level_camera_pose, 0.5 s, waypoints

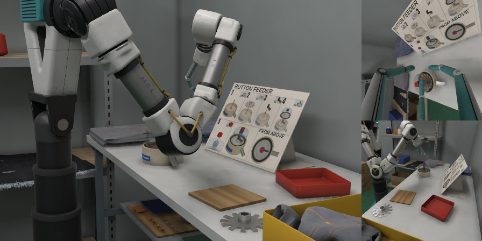R 86 182 1664, 4 70 71, -23 70 -68, 44, tips 0 -29 199, 24 14 200, -25 14 200. Base. Camera 467, 0 17 98, 100 0 0
R521546666504570571477570432044t500500500i500500500m500500500 B500500500

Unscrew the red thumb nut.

R499553687495593537437526427045i500501500
